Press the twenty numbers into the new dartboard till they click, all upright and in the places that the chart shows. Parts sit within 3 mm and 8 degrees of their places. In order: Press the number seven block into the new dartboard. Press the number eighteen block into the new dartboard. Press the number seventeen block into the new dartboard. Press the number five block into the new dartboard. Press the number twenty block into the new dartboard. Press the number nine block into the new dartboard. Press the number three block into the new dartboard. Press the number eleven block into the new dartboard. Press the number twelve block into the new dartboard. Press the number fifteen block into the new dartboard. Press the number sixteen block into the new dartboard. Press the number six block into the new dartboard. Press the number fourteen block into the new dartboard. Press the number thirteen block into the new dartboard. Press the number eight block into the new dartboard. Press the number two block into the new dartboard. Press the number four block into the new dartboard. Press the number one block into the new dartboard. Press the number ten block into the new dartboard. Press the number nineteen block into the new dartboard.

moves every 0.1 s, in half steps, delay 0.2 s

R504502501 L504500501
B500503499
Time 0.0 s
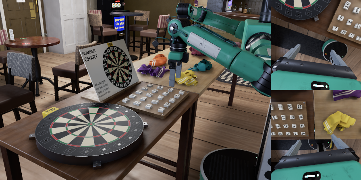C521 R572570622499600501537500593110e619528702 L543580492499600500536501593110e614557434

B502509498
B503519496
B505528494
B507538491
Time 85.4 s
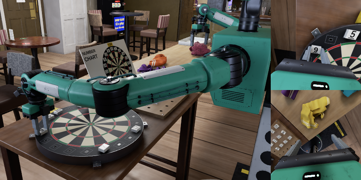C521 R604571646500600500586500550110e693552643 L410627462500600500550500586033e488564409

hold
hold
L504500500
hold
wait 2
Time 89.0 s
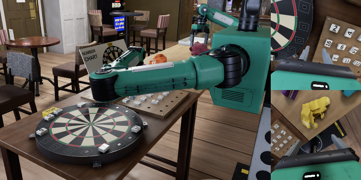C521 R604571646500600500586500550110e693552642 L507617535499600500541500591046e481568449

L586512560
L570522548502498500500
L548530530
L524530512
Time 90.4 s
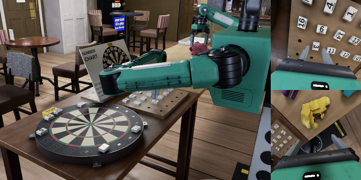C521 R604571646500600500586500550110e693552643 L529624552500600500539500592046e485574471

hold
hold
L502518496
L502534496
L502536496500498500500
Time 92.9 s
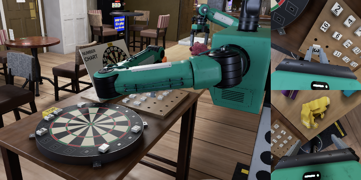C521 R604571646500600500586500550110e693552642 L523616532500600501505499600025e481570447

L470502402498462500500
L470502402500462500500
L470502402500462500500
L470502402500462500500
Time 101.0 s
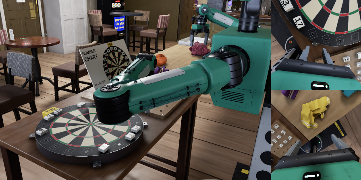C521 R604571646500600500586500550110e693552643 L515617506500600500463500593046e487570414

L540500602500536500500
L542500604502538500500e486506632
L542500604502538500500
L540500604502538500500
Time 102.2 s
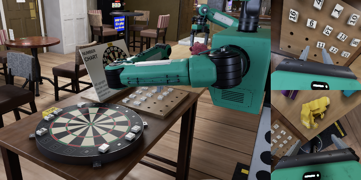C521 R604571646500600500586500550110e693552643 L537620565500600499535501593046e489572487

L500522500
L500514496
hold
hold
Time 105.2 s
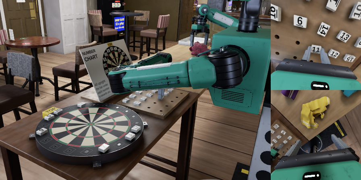C521 R604571646500600500586500550110e693552643 L538627567500600500538500592033e491577487

L446458432e468472426
L432472418500502500500
L428488410
L426496408498504500500
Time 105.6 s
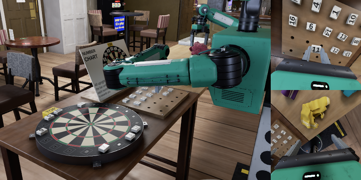C521 R604571646500600500586500550110e693552643 L530618557500600501539499592033e484571473

L426502410
L426502410
L426502410500502500500e498492386
L426502408e506488394
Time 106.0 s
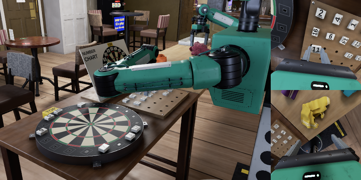C521 R604571646500600500586501550110e693552643 L514616539500600500541500591033e481570449

L426502410500502500500
L426502410498502500500
L424502410498504500500
L424502408
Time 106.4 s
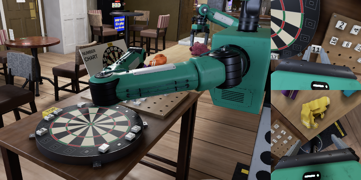C521 R604571646500600500586501550110e693552642 L497617518501600501543499590033e483567425

L426502408500502502500
L426500410500502502500
L426502410e528484436
L424502410500502500500
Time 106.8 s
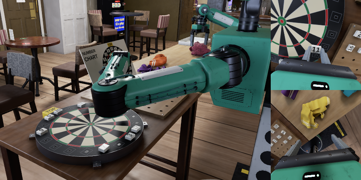C521 R604571646500600500586500550110e693552642 L483617501500600501545499590033e490565405

L426502410500502500500
L426502410500504500500
L426502410
L426502410
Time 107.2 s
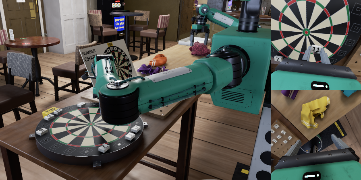C521 R604571646500600500586500550110e693552643 L467617483501600501546499589033e498562391

L426502410498502502500
L426500410
L426500412500502500500
L426502412500502500500e500498500
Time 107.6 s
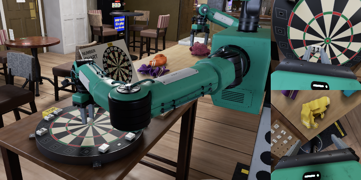C521 R604571646500600500586500550110e693552643 L450617462500600500548500588033e504561384

L432506418500504500500e494494506
L440510426e490500512
L452516442
L466522458
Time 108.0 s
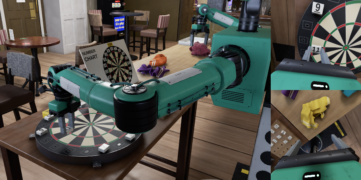C521 R604571646500600500586500550110e693552643 L437617446501600501550499587033e506559381

L484526478498502502500
L496522494
L502514500
L504506500
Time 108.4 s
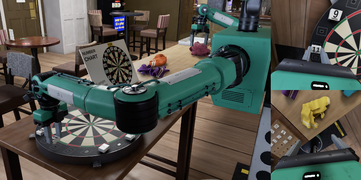C521 R604571646500600500586500550110e693552643 L430622439500600500550500586033e506560381

hold
hold
hold
hold
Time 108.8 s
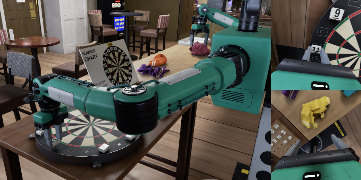C521 R604571646500600500586500550110e693552643 L430623439500600500550500586033e506561381

L502500502
L504500502
hold
hold
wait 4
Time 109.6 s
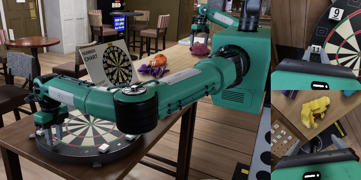C521 R604571646500600500586500550110e693552643 L431623439500600500550500586033e506561381

L502502500
L502504500
L502506500500498500500
L502510498
L502512498
L502512498
L502512500
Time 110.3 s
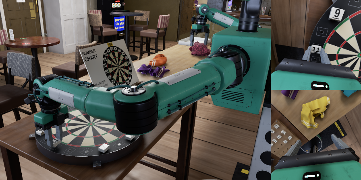C521 R604571646500600500586500550110e693552643 L430625439501600500550500587033e505561382

L502514500
L502514500
L502516500
L502520500
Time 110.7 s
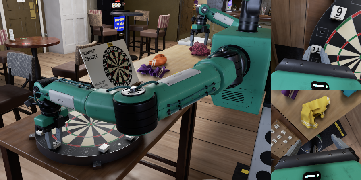C521 R604571646500600500586500550110e693552643 L431626439500600500550500587033e505561382

L502524500
L502530500
L500502500
hold
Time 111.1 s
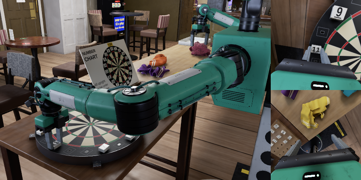C521 R604571646499600500586501550110e693552643 L431626439500600500549500587033e505562382

hold
R504500498
hold
hold
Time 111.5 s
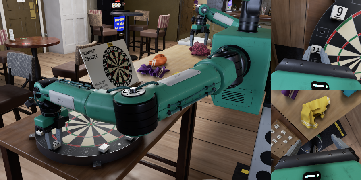C521 R604571646500600500586500550110e693552643 L431626439500600500549500587033e505562382

L500498502
L500496502
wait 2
L504500500
hold
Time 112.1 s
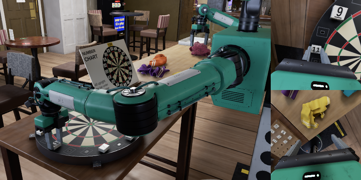C521 R604571646500600500586500550110e693552643 L431626439500600500549500587033e505562382

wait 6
L504500500500500500513
hold
hold
L502486498
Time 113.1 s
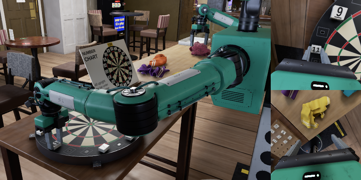C521 R604571646500600500586500550110e693552642 L431626439500600500550500587046e506562381

L500464498
L512454514
L532462536502502500500
L552476560
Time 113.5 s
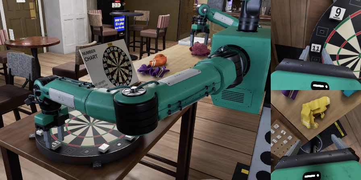C521 R604571646500600500586500550110e693552642 L431622439500600500549500587046e506561381

L566488576500502500500
L576494588
L578498590500502500500
L578500590e466506542
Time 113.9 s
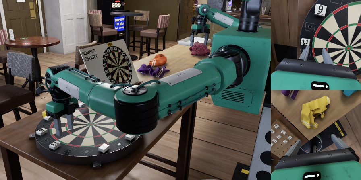C521 R604571646500600500586500550110e693552642 L444617455500600500551500586046e505561382

L576500590
L576498590502502500500
L578500588
L578502588500504498500
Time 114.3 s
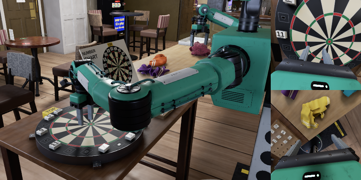C521 R604571646500600500586500550110e693552643 L459617474499600500552500586046e500562389

L578502588
L576500590500502500500
L576500590502502500500e458516586
L578500588e460512592
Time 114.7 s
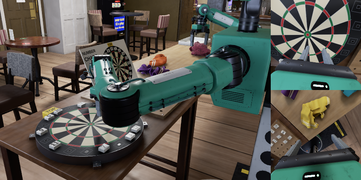C521 R604571646500600500586500550110e693552643 L473617491500600500553500585046e492565401

L578500588502502500500e462512600
L576500588
L576502588500502500500
L576500588500504500500
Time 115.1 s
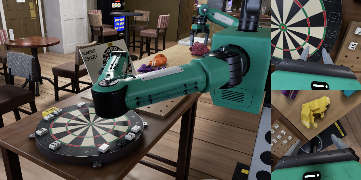C521 R604571646500600500586500550110e693553643 L488617510500600500554500584046e485567419

L578500588
L578500588
L576500588502502500500e496508618
L576500588
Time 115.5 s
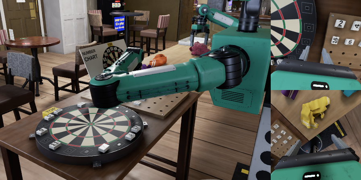C521 R604571646500600500586500550110e693552643 L504616529500600500556500583046e481570442

L576500588502502500500
L576502586
L576500586502502498500
L578500588
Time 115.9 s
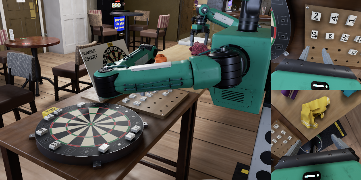C521 R604571646500600500586500550110e693552642 L521616550499600500557500582046e483571466

L578500588500504500500e538502612
L576502586e544500608
L572506584502502500500e546502596
L564516572
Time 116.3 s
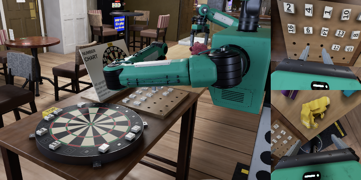C521 R604571646500600500586500550110e693552642 L535616567500600500558501581046e491571490

L550522556502502500500
L532528534
L514528512
L502522500
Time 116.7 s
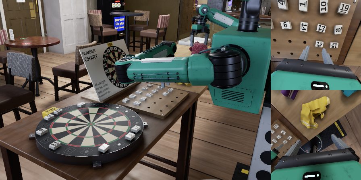C521 R604571646500600500586500550110e693552643 L547620581500600500559500581046e499573504

L498512496
L500506498
hold
hold
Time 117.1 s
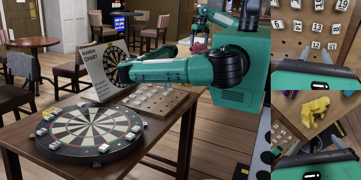C521 R604571646500600500586500550110e693552643 L547623582500600500559500581046e499575504

hold
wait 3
L500502494
hold
hold
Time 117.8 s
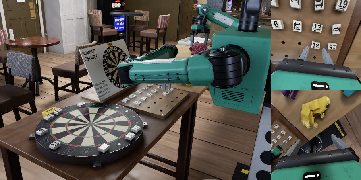C521 R604571646500600500586500550110e693552643 L547624582500600500559500581046e499575503

hold
L500520498
L498538496
L498540496
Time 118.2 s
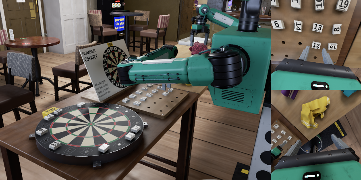C521 R604571646500600500586500550110e693552643 L547625582500600500559500581046e499576503

L500526498
L502516498
L502510498
hold
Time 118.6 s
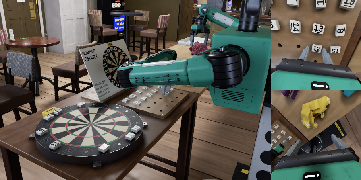C521 R604571646500600500586500550110e693552643 L547631582500600500559500581046e500579502

hold
L502502496500500500460
L502502496500500500460
L502502498500500500460
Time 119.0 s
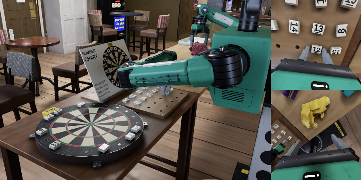C521 R604571646500600500586500550110e693552643 L547632582500600500559500581046e500579502

L500500498500500500490
L500496498500500500490
L500474496500500500490
L498448494
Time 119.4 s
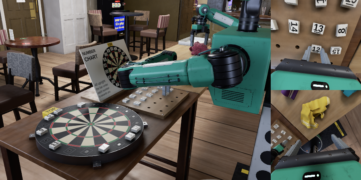C521 R604571646500600500586500550110e693552643 L547632582500600500559500581033e500579502

L482436482e482466486
L460442466500498500500e470466466
L434456448
L418472438500498500500
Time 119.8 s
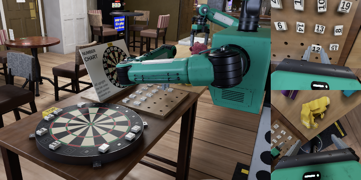C521 R604571646500600500586501550110e693552643 L543620579500600500559500581033e496573499

L410486430
L410496430498498500500
L410500430
L410502430500498500500
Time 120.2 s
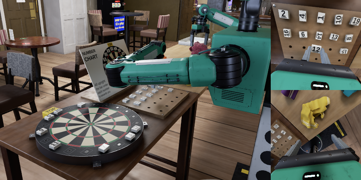C521 R604571646500600500586500550110e693552642 L525616565500600500558500582033e487571481

L410502430500498500500e478496410
L410502430500496500500e482490412
L410500430
L408500430
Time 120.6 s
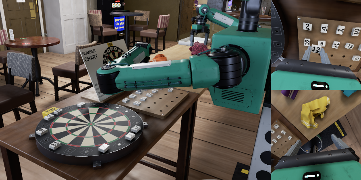C521 R604571646500600500586500550110e693552642 L506616551500600500556499583033e482569461

L408500430500498502500
L408502430
L410502430498498500500
L410502430498498500500
